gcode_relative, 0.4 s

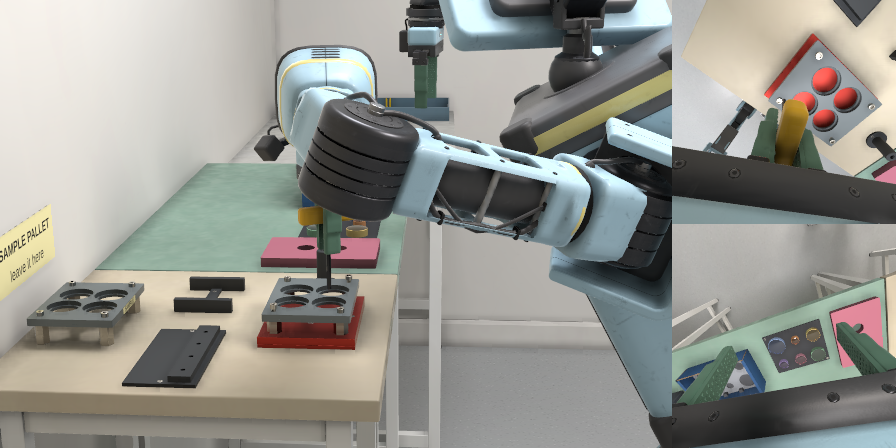R 375 -398 246, 0 0 -100, 0 100 0, 110. L 423 157 139, 0 0 -100, 54 -84 0, 15. Base. Camera 127 1398 511, 22 -94 -26, -98 -22 -2

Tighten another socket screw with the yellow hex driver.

T2 G91 G1 X21.2 Y2.4 Z1.3 A0.0 B0.1 C51.1 S0.4
